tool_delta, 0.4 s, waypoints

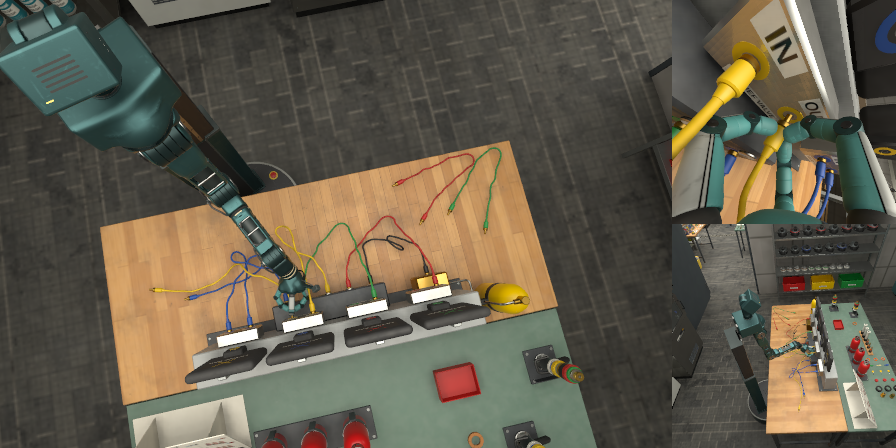R -153 1329 -119, -6 47 -88, -81 -54 -23, 12, tips 0 -17 137, 7 4 131, -15 8 137. Base. Camera 1482, 0 99 14, 100 0 0

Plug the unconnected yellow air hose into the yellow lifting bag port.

R504504502504510501488t500512492i494497497m514492490 B500500500
